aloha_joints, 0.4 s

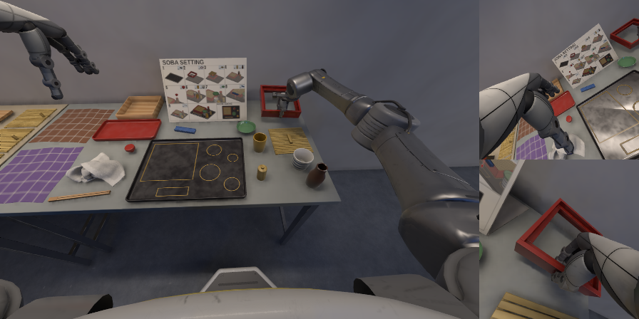R joints 69 39 -55 43 -120 53 -156, 861 -255 874, 0 0 -100, 100 -8 0, 4, tips 17 37 133, 25 58 134, 7 57 134, -11 61 130. L joints 55 83 -14 129 84 -98 56, 540 354 1213, 0 0 -100, -100 0 0, 104, tips 9 10 133, 25 -112 135, 6 -113 135, -11 -113 131. Torso joints 696. Base. Head -3 50. Camera 133 -3 1390, 64 -3 -77, -5 -100 0
[0.956, 1.440, -0.243, 2.257, 1.459, -1.711, 0.979, 1.00, 0.009, 0.010, 0.133, 0.025, -0.112, 0.135, 0.006, -0.113, 0.135, -0.011, -0.113, 0.131, 1.197, 0.673, -0.964, 0.750, -2.098, 0.926, -2.720, 0.04, 0.017, 0.037, 0.133, 0.025, 0.058, 0.134, 0.007, 0.057, 0.134, -0.011, 0.061, 0.130, 0.696, 0.000, 0.000, 0.000, -0.051, 0.873]

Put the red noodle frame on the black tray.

[0.955, 1.441, -0.242, 2.257, 1.459, -1.711, 0.980, 1.00, 0.009, 0.010, 0.133, 0.025, -0.112, 0.135, 0.006, -0.113, 0.135, -0.011, -0.113, 0.131, 1.199, 0.680, -0.965, 0.762, -2.099, 0.929, -2.713, 0.00, 0.017, 0.075, 0.114, 0.020, 0.035, 0.122, 0.006, 0.047, 0.130, -0.011, 0.057, 0.128, 0.696, 0.000, 0.000, 0.000, -0.050, 0.873]
